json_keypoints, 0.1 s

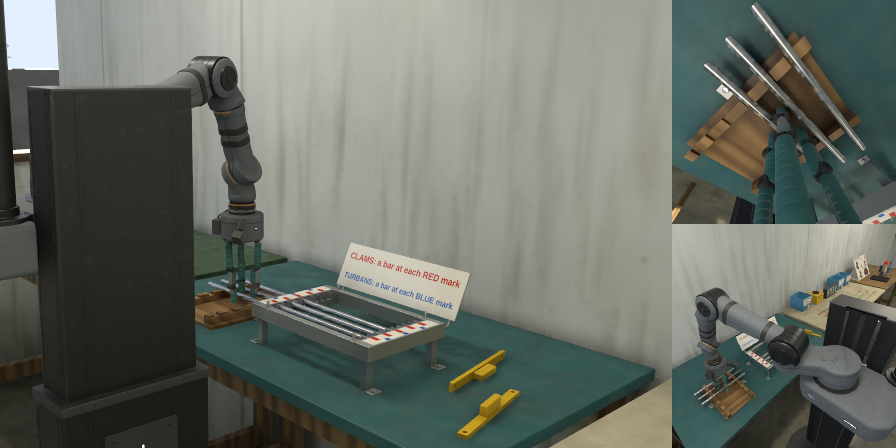R 253 -496 32, 0 -1 -100, 1 -100 0, 37. Base. Camera -1214 573 580, 72 -67 -20, -68 -73 2
{"arm": {"points": [253.3, -495.2, 152.0, 252.6, -467.1, 31.9, 253.0, -524.5, 32.2]}, "base": [0.0, 0.0, 0.000]}

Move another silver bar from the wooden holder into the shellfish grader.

{"arm": {"points": [253.3, -495.2, 151.9, 252.7, -480.6, 31.8, 253.0, -511.0, 32.0]}, "base": [-0.2, 0.0, 0.000]}
